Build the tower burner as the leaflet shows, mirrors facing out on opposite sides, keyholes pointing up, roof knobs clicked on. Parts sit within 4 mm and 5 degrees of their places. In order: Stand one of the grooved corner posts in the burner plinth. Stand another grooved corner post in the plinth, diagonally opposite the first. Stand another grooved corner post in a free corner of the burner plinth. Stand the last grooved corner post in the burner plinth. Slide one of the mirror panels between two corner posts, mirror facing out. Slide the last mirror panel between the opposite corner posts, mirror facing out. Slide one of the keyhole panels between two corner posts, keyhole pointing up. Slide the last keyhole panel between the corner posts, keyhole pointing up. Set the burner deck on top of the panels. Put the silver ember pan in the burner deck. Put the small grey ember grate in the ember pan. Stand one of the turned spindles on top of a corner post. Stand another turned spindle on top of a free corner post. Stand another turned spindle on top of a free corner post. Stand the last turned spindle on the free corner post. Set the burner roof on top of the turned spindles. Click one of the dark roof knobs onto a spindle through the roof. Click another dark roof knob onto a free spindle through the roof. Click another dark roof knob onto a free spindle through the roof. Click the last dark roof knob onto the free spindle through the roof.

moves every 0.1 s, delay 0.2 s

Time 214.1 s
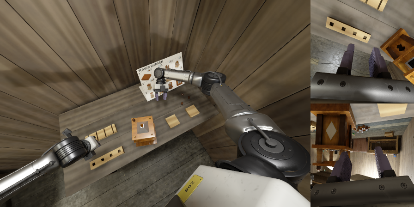C563 R514668338503567426596519521049e577610330 L424644258487598516577500563032e386561193 E460563

R530522525517492503500
R530521525517492503500
R531521525516493504500
R531521526516493504500
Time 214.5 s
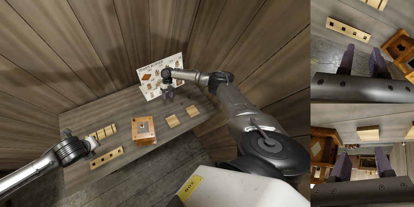C563 R527677349506583445592517536049e585608329 L424644258487598516577500563032e386561193 E460563

R530521526517492504500
R530520526517492504500e519495496
R530521525516492504500e517495496
R531521526516493504500
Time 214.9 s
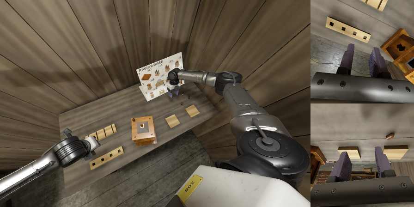C563 R540686360506594468586512550049e593607327 L424644258487598516577500563032e386561193 E460563

R532521527516493504500
R533522527513494503500
R532520525509496502500
R523515519
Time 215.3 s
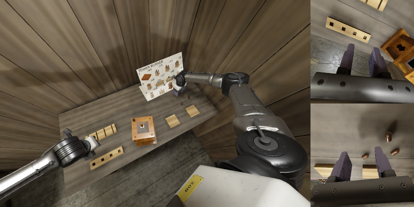C563 R553696372502600491579504562049e600607325 L424644258487598516577500563032e386561193 E460563

R514510511502500501500
R506505505
hold
hold
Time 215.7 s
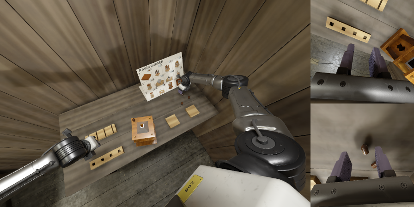C563 R564702380500600499576500565049e600609324 L424644258487598516577500563032e386561193 E460563

hold
hold
R499504500500497500497
R499509500500495500500
R498518499500494500500
